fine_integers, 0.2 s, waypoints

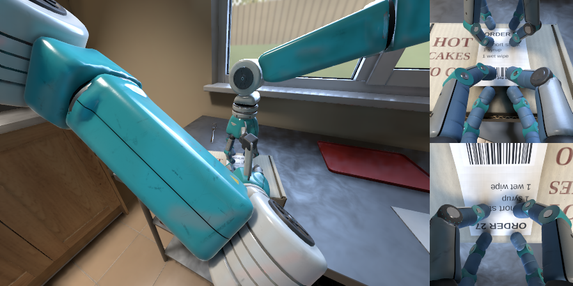R 506 -72 93, 1 0 -100, 79 61 0, 37, tips 0 -26 123, 26 0 123, 0 25 123, -25 0 123. L 409 -60 101, 87 -10 -48, 25 -74 62, 23, tips 0 16 124, 16 0 124, 0 -20 124, -19 0 124. Base. Head 0 31. Camera 165 0 342, 86 0 -51, 0 -100 0
50606,-7225,9303,13880,28127,27,3720,0,-2568,12318,2632,0,12327,0,2492,12304,-2540,0,12306,40885,-5995,10087,22436,7798,12714,2259,0,1577,12361,1629,0,12368,0,-2022,12391,-1880,0,12388,0,0,0,13,5401

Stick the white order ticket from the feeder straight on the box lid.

50569,-7269,8523,13889,28231,-33,4634,0,-2671,12318,2696,0,12369,0,3261,12537,-2943,0,12506,40624,-5932,9716,22512,7769,12647,2562,0,1522,12363,1562,0,12371,0,-2313,12473,-2314,0,12521,-2,0,-1,-5,5401
